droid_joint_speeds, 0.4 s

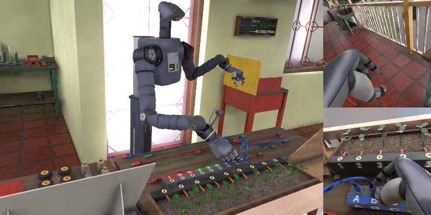R joints 19 19 7 83 30 -52 44, 664 -341 64, 45 56 -70, 77 -64 -3, 1, tips 15 36 125, 17 58 126, 7 45 63, -10 43 56, -22 42 51. L joints -21 47 32 140 33 -81 62, 418 414 214, 36 -15 -92, -74 -65 -18, 15, tips 15 -26 124, 15 -67 125, 6 -43 75, -10 -40 66, -21 -39 60. Torso joints 720. Base. Camera 919 -1349 611, -51 80 -32, 83 55 4

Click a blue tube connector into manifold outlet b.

[-0.01, 0.00, 0.00, -0.05, 0.01, 0.07, -0.04, 1.00, 0.003, 0.000, -0.002, 0.000, 0.000, 0.000, 0.000, 0.000, 0.000, 0.000, 0.000, 0.000, 0.000, 0.000, 0.000, 0.01, 0.01, -0.01, 0.00, -0.01, 0.00, 0.01, 0.85, 0.000, 0.000, 0.000, 0.000, 0.000, 0.000, 0.000, 0.000, 0.000, 0.000, 0.000, 0.000, 0.000, 0.000, 0.000, 0.000, 0.000, 0.000, 0.000]
